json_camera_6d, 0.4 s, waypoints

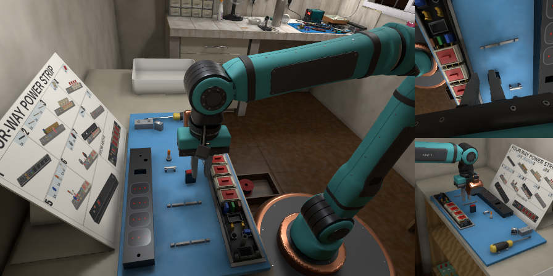R -17 82 601, -8 79 60, -98 6 -21, 19. Camera 514, 9 -79 -61
{"arm": {"position": [-0.017, 0.082, 0.601], "rotation": [0.198, 0.606, -0.770, -0.977, 0.057, -0.206], "gripper": 0.019}}

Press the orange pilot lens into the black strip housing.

{"arm": {"position": [-0.096, 0.021, 0.674], "rotation": [0.197, 0.614, -0.764, -0.977, 0.055, -0.207], "gripper": 0.019}}
